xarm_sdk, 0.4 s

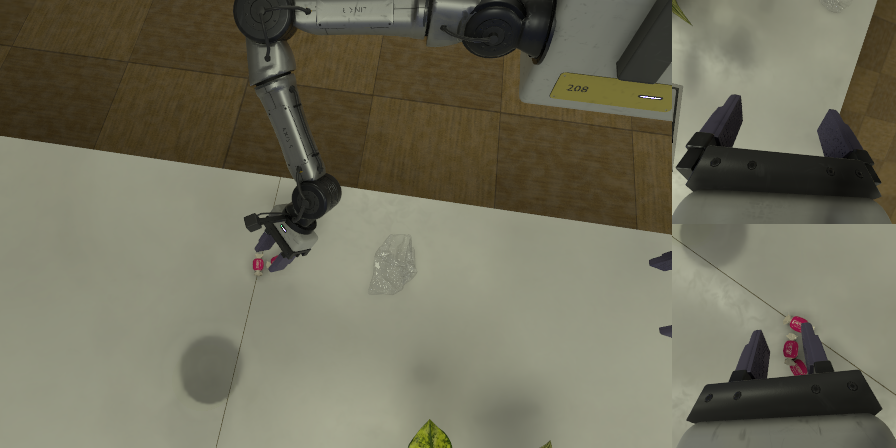R 374 -573 62, 45 -47 -76, -73 -69 0, 41. L 445 67 315, 3 -52 -85, -100 -8 2, 94. Base. Camera 795 -375 1160, -42 -7 -91, -16 99 0
right.set_servo_cartesian([373.6, -572.6, 62.2, -179.7, -40.8, -46.8])
right.set_gripper_position(375)
left.set_servo_cartesian([444.8, 67.0, 315.3, 178.9, -31.2, -84.7])
left.set_gripper_position(850)
base.move(0.0, 0.0, 0.0)

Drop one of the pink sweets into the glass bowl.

right.set_servo_cartesian([373.7, -572.0, 37.0, -180.2, -39.1, -47.0])
left.set_servo_cartesian([444.9, 67.2, 315.4, 178.9, -31.2, -84.7])
base.move(0.2, 0.0, 0.0)
